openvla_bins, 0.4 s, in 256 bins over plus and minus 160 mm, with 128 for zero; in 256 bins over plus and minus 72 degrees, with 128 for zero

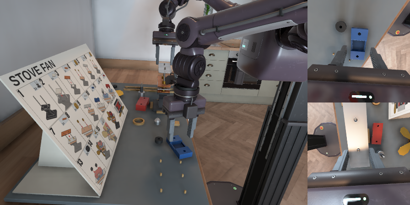R 46 -172 834, -5 99 14, -100 -5 1, 49. L 79 95 582, -5 91 41, 94 -10 34, 56. Base. Camera 381, 5 -91 -40

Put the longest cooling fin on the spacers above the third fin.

127 148 137 128 128 128 90 127 139 133 128 128 128 130 128 128 128
